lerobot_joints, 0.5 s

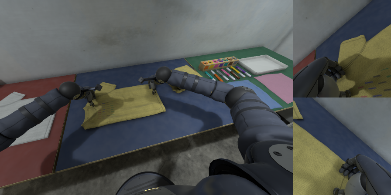R joints 59 45 -68 100 39 -71 57, 603 -207 16, 0 0 -100, 100 -4 0, 39, tips 15 19 124, 21 73 125, 4 73 125, -13 73 121, -27 76 109. L joints 64 38 -73 96 40 -70 57, 616 155 16, 0 0 -100, -100 4 0, 38, tips 15 -20 125, 21 -73 126, 4 -73 125, -13 -73 121, -28 -76 109. Torso joints 581. Base. Camera 123 -23 529, 63 -19 -75, -29 -96 0
{"right_j1.pos": 59.3, "right_j2.pos": 44.9, "right_j3.pos": -67.9, "right_j4.pos": 99.8, "right_j5.pos": 38.7, "right_j6.pos": -70.9, "right_j7.pos": 56.8, "right_grip.pos": 40, "right_thumb_x.pos": 14.7, "right_thumb_y.pos": 19.1, "right_thumb_z.pos": 124.2, "right_index_x.pos": 20.8, "right_index_y.pos": 72.8, "right_index_z.pos": 125.1, "right_middle_x.pos": 3.8, "right_middle_y.pos": 72.7, "right_middle_z.pos": 125.0, "right_ring_x.pos": -12.5, "right_ring_y.pos": 73.5, "right_ring_z.pos": 121.2, "right_little_x.pos": -27.4, "right_little_y.pos": 76.4, "right_little_z.pos": 109.5, "left_j1.pos": 64.0, "left_j2.pos": 38.3, "left_j3.pos": -73.4, "left_j4.pos": 95.7, "left_j5.pos": 39.5, "left_j6.pos": -69.7, "left_j7.pos": 57.2, "left_grip.pos": 40, "left_thumb_x.pos": 14.6, "left_thumb_y.pos": -19.7, "left_thumb_z.pos": 124.7, "left_index_x.pos": 21.1, "left_index_y.pos": -73.3, "left_index_z.pos": 125.6, "left_middle_x.pos": 4.0, "left_middle_y.pos": -72.8, "left_middle_z.pos": 125.4, "left_ring_x.pos": -12.5, "left_ring_y.pos": -72.8, "left_ring_z.pos": 121.3, "left_little_x.pos": -28.0, "left_little_y.pos": -75.8, "left_little_z.pos": 109.4, "t1.pos": 580.8, "forward.pos": 0.0, "left.pos": 0.0, "turn_left.pos": 0.0}

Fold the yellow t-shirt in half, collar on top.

{"right_j1.pos": 58.6, "right_j2.pos": 45.5, "right_j3.pos": -68.0, "right_j4.pos": 101.2, "right_j5.pos": 38.4, "right_j6.pos": -71.4, "right_j7.pos": 57.6, "right_grip.pos": 26, "right_thumb_x.pos": 14.9, "right_thumb_y.pos": 26.1, "right_thumb_z.pos": 124.0, "right_index_x.pos": 20.7, "right_index_y.pos": 65.4, "right_index_z.pos": 125.1, "right_middle_x.pos": 3.9, "right_middle_y.pos": 64.1, "right_middle_z.pos": 125.0, "right_ring_x.pos": -12.5, "right_ring_y.pos": 65.8, "right_ring_z.pos": 121.2, "right_little_x.pos": -27.5, "right_little_y.pos": 68.1, "right_little_z.pos": 109.5, "left_j1.pos": 63.3, "left_j2.pos": 39.0, "left_j3.pos": -73.5, "left_j4.pos": 97.1, "left_j5.pos": 39.3, "left_j6.pos": -70.0, "left_j7.pos": 57.9, "left_grip.pos": 22, "left_thumb_x.pos": 14.9, "left_thumb_y.pos": -28.7, "left_thumb_z.pos": 124.7, "left_index_x.pos": 21.1, "left_index_y.pos": -63.3, "left_index_z.pos": 125.7, "left_middle_x.pos": 4.1, "left_middle_y.pos": -63.6, "left_middle_z.pos": 125.3, "left_ring_x.pos": -12.5, "left_ring_y.pos": -64.9, "left_ring_z.pos": 121.3, "left_little_x.pos": -27.0, "left_little_y.pos": -66.0, "left_little_z.pos": 109.4, "t1.pos": 580.4, "forward.pos": -0.1, "left.pos": 0.0, "turn_left.pos": 0.0}
